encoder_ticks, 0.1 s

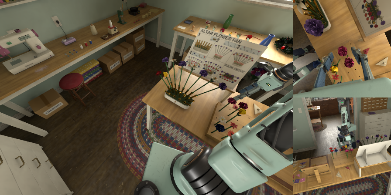R joints 35 40 2 81 14 62 -99, 531 -259 263, 9 22 -97, 86 -51 -4, 72. Torso joints 442. Base. Camera -12 158 787, 54 18 -82, 32 -95 0
2451,2509,2074,2971,2203,2756,919,72,442,0,0,2048

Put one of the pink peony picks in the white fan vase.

2454,2523,2077,2982,2204,2731,912,72,442,0,0,2048
